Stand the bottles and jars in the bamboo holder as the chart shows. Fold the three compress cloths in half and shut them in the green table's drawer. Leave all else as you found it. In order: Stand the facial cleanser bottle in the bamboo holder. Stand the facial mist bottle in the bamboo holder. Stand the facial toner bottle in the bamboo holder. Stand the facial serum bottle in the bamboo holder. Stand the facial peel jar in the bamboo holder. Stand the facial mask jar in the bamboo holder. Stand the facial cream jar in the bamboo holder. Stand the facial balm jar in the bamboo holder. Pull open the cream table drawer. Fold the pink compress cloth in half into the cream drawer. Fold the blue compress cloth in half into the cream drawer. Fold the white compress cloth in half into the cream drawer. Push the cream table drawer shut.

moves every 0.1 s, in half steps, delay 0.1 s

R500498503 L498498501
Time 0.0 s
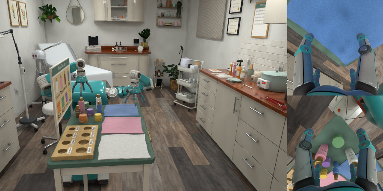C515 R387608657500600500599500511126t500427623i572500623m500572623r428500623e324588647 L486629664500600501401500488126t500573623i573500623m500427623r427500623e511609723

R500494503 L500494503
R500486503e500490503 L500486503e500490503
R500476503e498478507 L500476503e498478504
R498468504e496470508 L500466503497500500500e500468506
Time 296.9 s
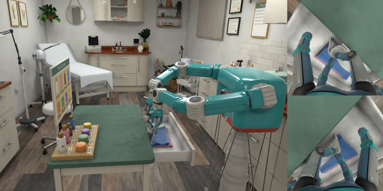C515 R516636617487599499599513509001t500492621i575500621m500506619r417500619e572562666 L521636564487599499401487491000t500509619i576500622m500495619r424500622e566580504

R539518503 L541518505
R538520505500500503500 L538520505498500501500
R536520506 L537522503500500503500
R536522506 L537522503500500503500
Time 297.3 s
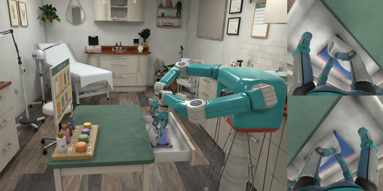C515 R523640618485599499598515509001t500492621i575500621m500506619r417500619e574563671 L529641565485599499401485492000t500509619i576500622m500495619r424500622e567584501

R535524505500500503500 L534522503500500503500
R534524503 L532526504e509528495
R531526503500500503500 L531528506500500503500
R528526502 L529526504
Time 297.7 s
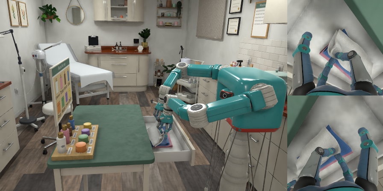C515 R530646619483599499598517509001t500492621i575500621m500506619r417500619e576565675 L536646566484599499402484492000t500509619i576500622m500495619r424500622e569588499

R527530504 L525528502
R524532504 L523532502
R520530502 L520530502
R517526501e501508502 L518526503
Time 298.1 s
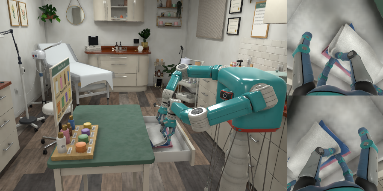C515 R536653620483599499598517509001t500492621i575500621m500506619r417500619e577569677 L540653567483598499402483492000t500509619i576500622m500495619r424500622e570593498

R514518501 L515520503
R511512501 L511514501
R508506501 L507506499
hold
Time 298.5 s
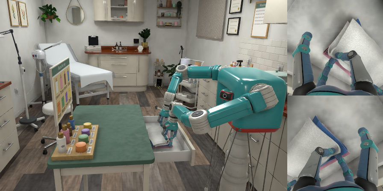C515 R538657620483599499598517509001t500492621i575500621m500506619r417500619e577570677 L543658567483598499402483492000t500509619i576500622m500495619r424500622e572596498

hold
hold
hold
Rt500516488i502500500m500480485r496500498 L503496500t500488492i502500499m500520485r498500499
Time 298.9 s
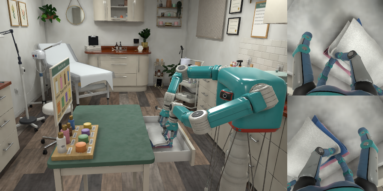C515 R538657620483599499598517509001t500492621i575500621m500506619r417500619e577571677 L543658567483599499402483492000t500509619i576500622m500495619r424500622e572596498

R503494500500500497500t500502496i508500496m500496496r493500495 L503494500500500497500t500500499i509500496m500504496r490500495
R503494500500500494500t500485501i515500491m500516503r489500492 L503494500500500494500t500515503i515500491m500483503r485500491
R503492500500500494500t500479502i515500490m500524504 L503494500500500494500t500520504i515500491m500475504r486500491
R504492499500500494500t500478503m500527505 L506492500500500494500t500521503i513500491m500473504r489500492
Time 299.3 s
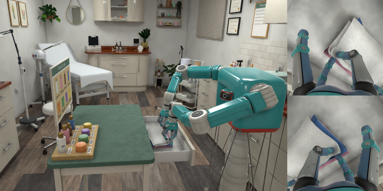C515 R539657620486599499599514509012t500486621i585500617m500511619r410500614e577570677 L544657567485599499401485492012t500516621i585500617m500490619r415500617e572596498

R503492500500500494500t500488502i507500495m500515503r495500496 L506490500500500494500t500511502i509500493m500484503r492500494
R504492502500500494500t500496500i504500497m500506501 L506492500500500494500t500503501m500494501
R504490502500500494500i503500498 L503490500501500492500t500499500i502500498r496500497
R504488502502500493500t500501500i503500498 L503488500501500492500
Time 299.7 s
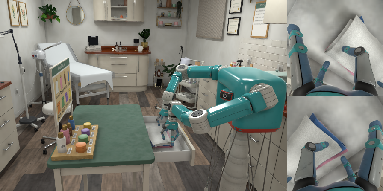C515 R539656620490599499599510509048t500469623i594500610m500530623r405500610e577570677 L544656567490599499401490492047t500531624i596500609m500470623r405500610e571596498

R501486502501500492500m500499500 L502486499500500494500
R501484502499500493500 L503484497500500494500i502500498
R503480503500500494500 L503480497500500494500
R504472505500500494500 L503472495500500494500
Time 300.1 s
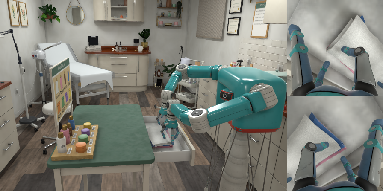C515 R540653621495600499599505509046t500470623i597500608m500530623r405500610e576569676 L545654567495600500400495491046t500529623i595500610m500470623r403500608e571595498

R504464507500500494500 L505464493500500494500
R503458510500500494500 L505458491500500494500
R506454513502500496500 L508454488
R507454515 L510454487500500497500
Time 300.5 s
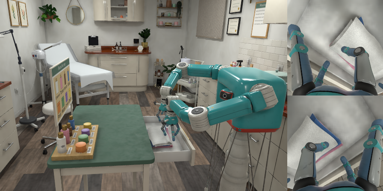C515 R540646622499600500600501509046t500470623i596500608m500529623r405500610e577565678 L546646565499600500400499491046t500529623i595500610m500470623r403500608e570592497

R508458516 L511458485
R510462518 L514462486
R512462521 L516462482
R514462522 L517464480
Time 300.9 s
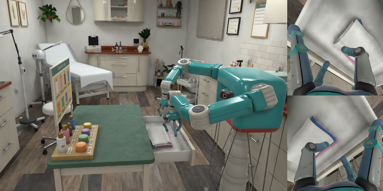C515 R542638626500600500600500509046t500470623i596500608m500529623r405500610e579560682 L548638562500600500400500491046t500529623i595500610m500470623r403500608e569588493

R514466522 L517466480
R510480515 L513478487
hold
hold
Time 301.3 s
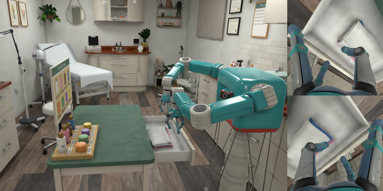C515 R544632630500600500600500509046t500470623i596500608m500529623r405500610e583556686 L551633559500600500400500491046t500529623i595500610m500470623r403500608e569586489

L501498502
hold
hold
hold
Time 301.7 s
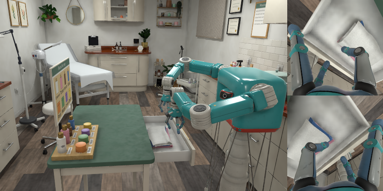C515 R544632630500600500600500509046t500470623i596500608m500529623r405500610e583557686 L551633559500600500400500491046t500529623i595500610m500470623r403500608e569586489

R507498496500500503500t500509500m500492500e503494503 L505496496t500508500m500492500
R518498493500500506500t500512500m500488500e505492506 L508494491t500517500m500484500
R530498486499500511500t500512500m500488500e508488509 L513490481t500524500m500476500
R542500478499500517500m500493500e508492509 L518488475500502500500t500524500m500472500
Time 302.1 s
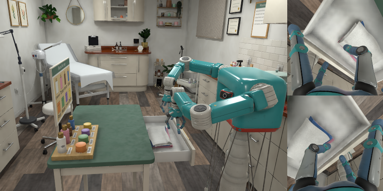C515 R546633629497600500600503509030t500479623i596500608m500522623r405500610e583556687 L551632557500600500400500491065t500540623i595500610m500461624r403500608e569585488

R552500472498498523500t500508497i499500501m500490496r500500499 L524484467t500528499m500471499
R564502467496498524500t500503500i499500500m500497500r499500499 L529482463500502500500t500522499m500478499
R570504465496498527500t500506497m500491496 L529482460t500513500
R569504463496498527500t500512494i498500502m500483491r501500500 L528482458t500504500
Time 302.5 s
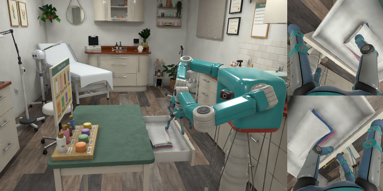C515 R557633622480598498598520510015t500486622i595500610m500514622r406500611e584555688 L556629550500600500400500493126t500571623i595500610m500430623r403500608e571585481

R567504465496498527500t500501500i502500498m500499500r498500498 L528480458500502500500e512482456
R561504467496498524500t500505498i501500499m500493497r499500499 L528482461e509464458
R545506473498498520500t500493504i503500497m500509505r496500496 L523486468
R527506480497500515500i503500497m500507504r498500498 L518488477
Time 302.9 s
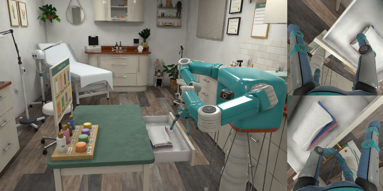C515 R570635615463593495592538511001t500492620i593500612m500506619r408500612e581559685 L562626542500600500400500493126t500573623i595500609m500427623r403500608e573581471

R521508472495500512500i503500497e469476445 L513490481499502498500
R521510475496498511500i502500498e457400393 L511490483
R514514488502500514500m500501501r495500496e460386369 L516488476
R509522489501502520500i502500498e471460381 L524486467
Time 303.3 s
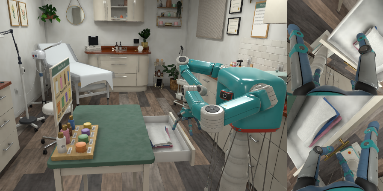C515 R574637610453588493587547511014t500486623i592500612m500514623r409500613e575553672 L564624538500600500400500494126t500573623i595500609m500427623r403500608e575579467

R512532477498502525500i502500498e471542409 L527484464500502500500
R511536467496502527500i502500498 L528482461
R507536465495502528500 L528482458
R504536468496500529500 L529480457500502500500
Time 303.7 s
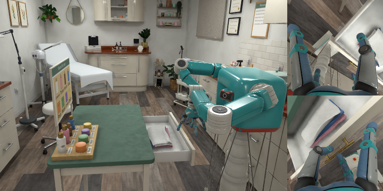C515 R575644604438578493577563509014t500486623i590500614m500514623r404500609e569556650 L570621529500600500400500495126t500573623i595500609m500427623r403500608e579576459

R500534472496500527500i504500497 L528482461
R491530476498500523500 L523486468
R484524484497500518500 L516488476
R484518490497500513500i503500497 L513490484
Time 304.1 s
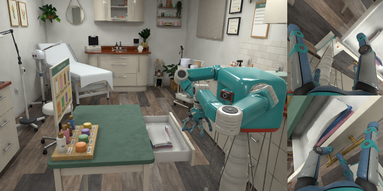C515 R573652598424564491563577508014t500486623i593500612m500514623r404500609e568573638 L575618521500600501400500496126t500573623i595500609m500427623r403500608e586573450

R491510495498500507500i503500497 L508494491
R497502497500500503500i503500497 L505496496
Ri502500498
hold
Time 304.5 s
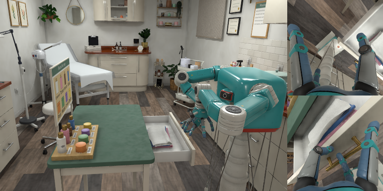C515 R571653598422561490561579507014t500486623i592500612m500514623r404500609e569575637 L576617520500600500400500496126t500573623i595500609m500427623r403500608e587572448

hold
Ri504500496
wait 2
R498498501
R496500501500500503500
R492500499
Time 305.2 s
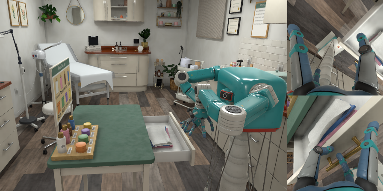C515 R571653598421561490560579507013t500487622i592500612m500514623r404500609e569575637 L576617520500600500400500496126t500573623i595500609m500427623r403500608e587572448

R489500499500500506500t500499501
R482498497500500506500
R476500496500500506500t500496503
R471500496500500506500t500495503
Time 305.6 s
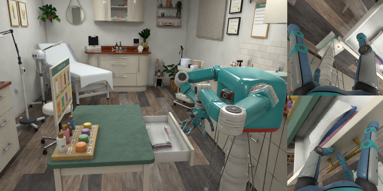C515 R568654597419558490558581507010t500490621i592500612m500514623r404500609e569575637 L576617520500600500400500496126t500573623i595500609m500427623r403500608e587572448

R468500496500500506500t500494503
R465500495500500506500t500494503
R462498495500500506500t500494503
R459498495500500506500t500494503
